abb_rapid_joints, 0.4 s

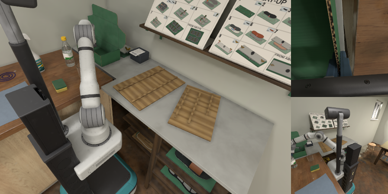R joints -56 39 72 13 53 -40, 416 608 57, 1 34 -94, -100 0 -1, 3. Torso joints 408. Base. Camera -182 -516 711, 57 46 -68, 68 -73 8
MoveAbsJ [-56.4,39.1,72.0,13.0,52.8,-40.1], vmax, fine, tool0;
g_MoveTo 2.8;
Set_torso [408.0];
Set_base [0.0,0.0,0.0];

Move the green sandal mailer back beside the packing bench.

MoveAbsJ [-56.4,39.2,72.0,13.0,52.8,-40.2], vmax, fine, tool0;
g_MoveTo 39.8;
